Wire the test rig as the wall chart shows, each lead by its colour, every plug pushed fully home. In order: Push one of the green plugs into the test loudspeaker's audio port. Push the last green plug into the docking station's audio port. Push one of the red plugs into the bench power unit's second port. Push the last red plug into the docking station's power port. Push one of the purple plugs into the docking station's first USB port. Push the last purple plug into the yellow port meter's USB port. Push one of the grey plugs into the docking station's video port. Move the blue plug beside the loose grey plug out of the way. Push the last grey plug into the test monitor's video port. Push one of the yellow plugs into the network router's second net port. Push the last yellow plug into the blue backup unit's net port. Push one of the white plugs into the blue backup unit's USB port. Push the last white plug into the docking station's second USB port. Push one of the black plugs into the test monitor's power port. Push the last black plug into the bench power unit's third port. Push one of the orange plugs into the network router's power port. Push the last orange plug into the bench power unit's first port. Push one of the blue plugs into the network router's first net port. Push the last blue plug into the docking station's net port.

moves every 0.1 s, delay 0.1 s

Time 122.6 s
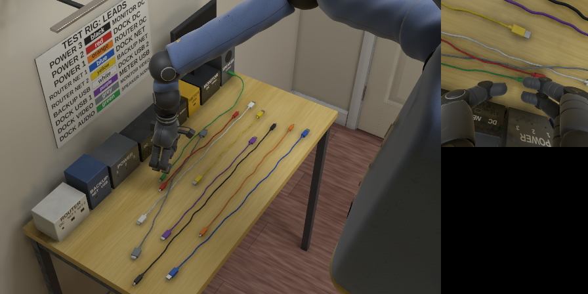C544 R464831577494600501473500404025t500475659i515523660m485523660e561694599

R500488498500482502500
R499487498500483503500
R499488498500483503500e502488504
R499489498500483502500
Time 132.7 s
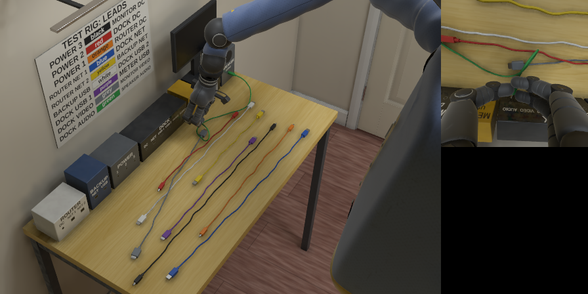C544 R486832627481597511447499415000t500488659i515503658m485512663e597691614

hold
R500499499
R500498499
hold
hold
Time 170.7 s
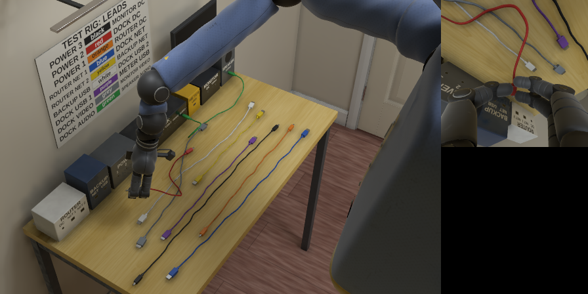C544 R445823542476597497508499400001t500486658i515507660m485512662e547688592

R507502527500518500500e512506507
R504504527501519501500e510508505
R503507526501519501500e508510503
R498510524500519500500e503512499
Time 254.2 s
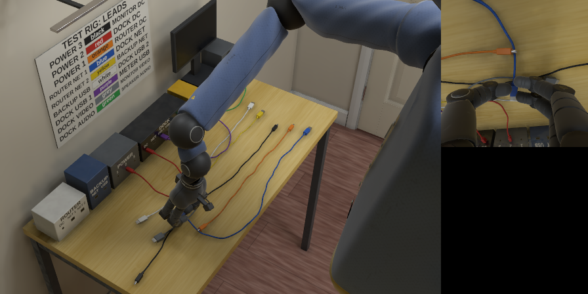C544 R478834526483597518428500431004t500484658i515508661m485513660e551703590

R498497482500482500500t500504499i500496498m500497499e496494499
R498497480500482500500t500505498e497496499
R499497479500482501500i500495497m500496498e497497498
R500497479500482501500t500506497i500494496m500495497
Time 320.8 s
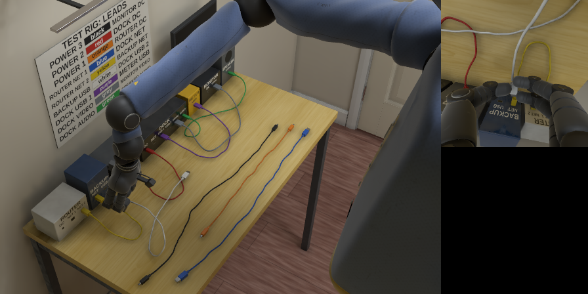C544 R435827536483597518455508411004t500483660i515506660m485514661e529692574

R487512516502509500500
R490507508
R496502502
R499499500501500501500
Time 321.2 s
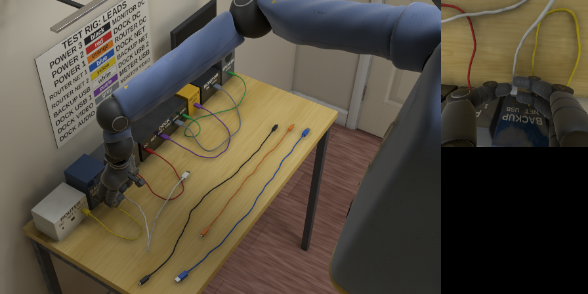C544 R430833545487597521443510419004t500483660i515506660m485514661e526697570

hold
hold
hold
hold
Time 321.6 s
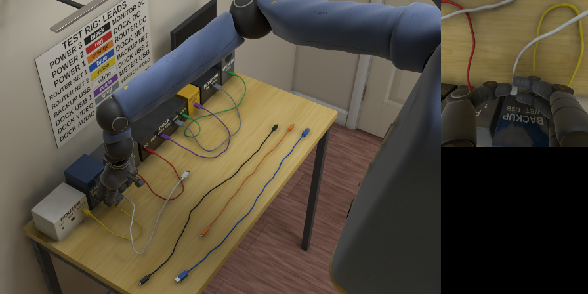C544 R429833545486597522443510419004t500483660i515506660m485514661e526697570

hold
R501499498
hold
hold
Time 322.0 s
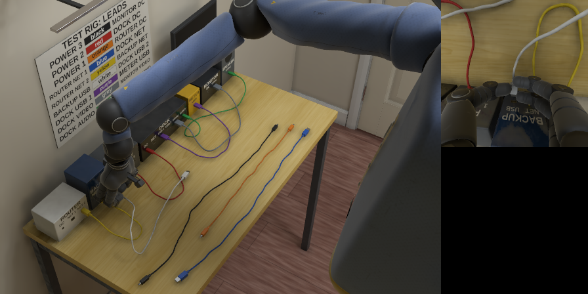C544 R429833545486597522443510419004t500483660i515506660m485514661e526697569

R500498499
hold
hold
R493499503501501500500
R487500507502502500500
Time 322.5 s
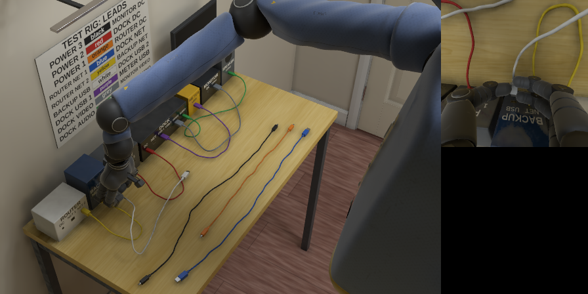C544 R429833545486596522443510419004t500483660i515506660m485514661e526697569

R489500505502501500500
R494500502
R496500502
R497500502
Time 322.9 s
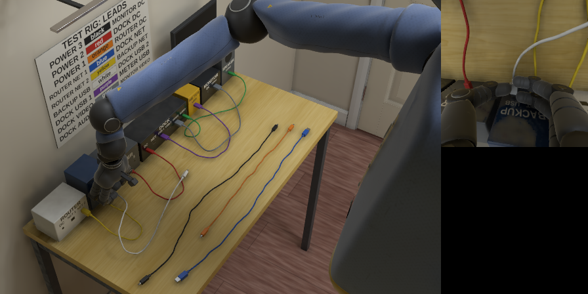C544 R425834547486596524441512420004t500483660i515506660m485514660e523698566

R496499502
R495499502
hold
hold
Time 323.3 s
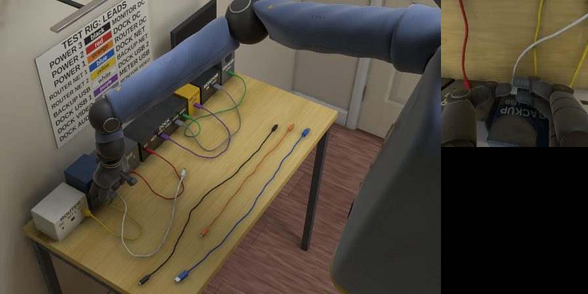C544 R424834548486596524442512420004t500483660i515506660m485514660e523698565

hold
hold
hold
R495499502504500505500
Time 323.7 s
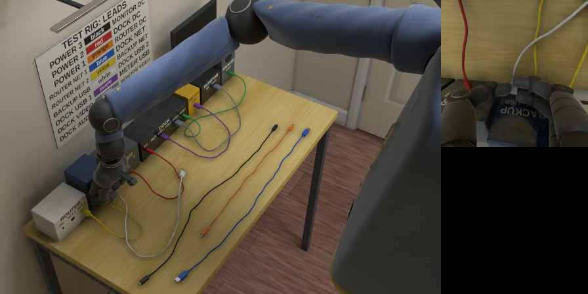C544 R424834548486596524442512420004t500483660i515506660m485514660e523698565

R495498503506500510500t500508495
R494497503507501512500t500508496m500494498
R495497503507501511500t500507496i500496498e505500506
R494497503507500512500i500496499m500496498e503498505
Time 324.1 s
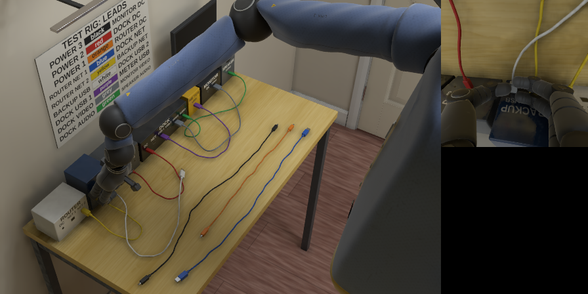C544 R423834548474591532440511421002t500483660i515505659m485510659e526698568

R496497502508500512500e504502504
R495497503508500512500e504504503
R494498503507501511500
R494498503504501507500t500507496i500497500
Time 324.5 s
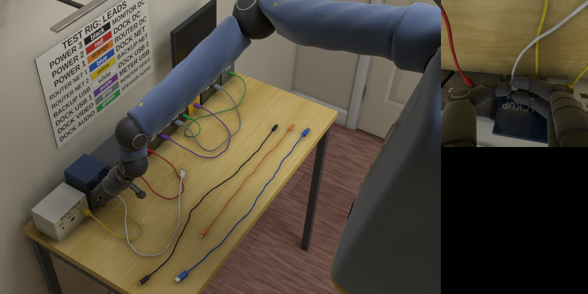C544 R423833549460582541439510421001t500483660i515504658m485508658e528698571

R494498503502501503500
hold
hold
hold
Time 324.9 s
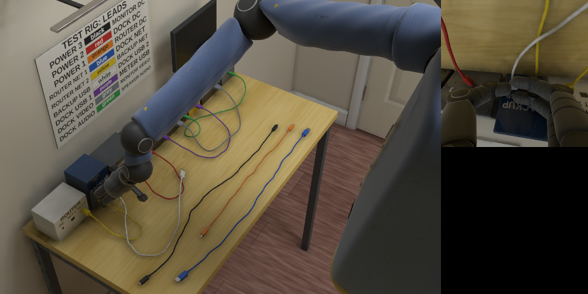C544 R423833549457579543438509422001t500483660i515504658m485508658e528699571

hold
R498498501t500508496i500497500
R502497498t500510494i500495499m500498499
R503497496t500506496i500501500m500502500
R503496496t500498498i500510501m500510502
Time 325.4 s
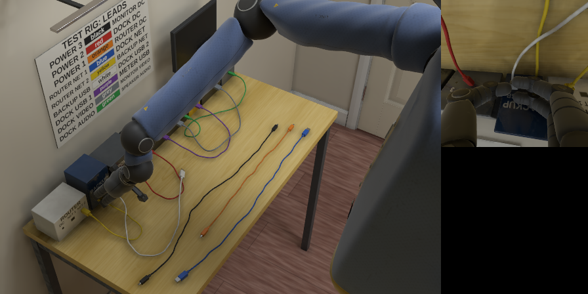C544 R423833549457579544438509422000t500483660i515505659m485508658e529699572

R504492495t500492500i500517501m500515503
R506489494500501500500t500491501i500517501
R513487498498507498500t500494500
R519487503495513496500i500504500m500503500e503503502
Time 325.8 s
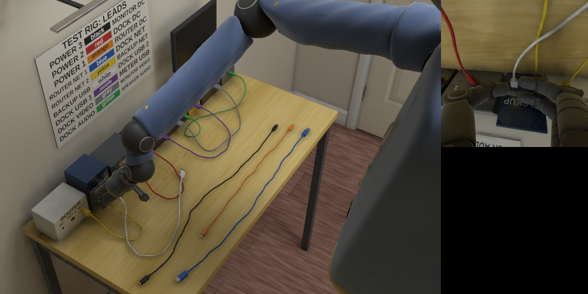C544 R425830547457579544437509423020t500477660i515519660m485520660e529698573

R524487508494515496500e506503505
R528488511495516496500e508503507
R531490512494516496500e510503509
R530492514494516496500
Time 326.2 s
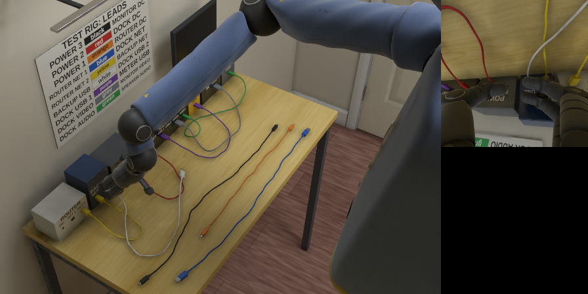C544 R435825550470584545423506436025t500475659i515523660m485523661e533699576

R530495516494517496500
R530497517493517496500e514502512
R530498517493516497500e511490513
R530499517493516498500e508479514
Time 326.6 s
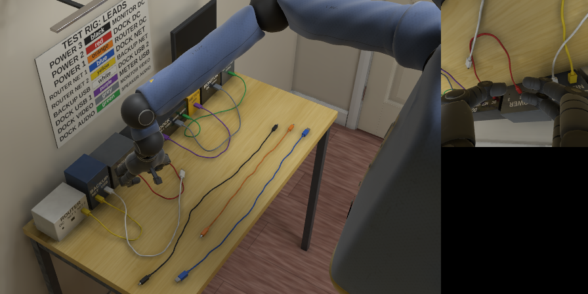C544 R449823557484590541410504456025t500475659i515523660m485523661e540699582

R529500517493516498500e510482514
R530501518492516498500e518492517
R530503518492515499500
R529506517493515499500
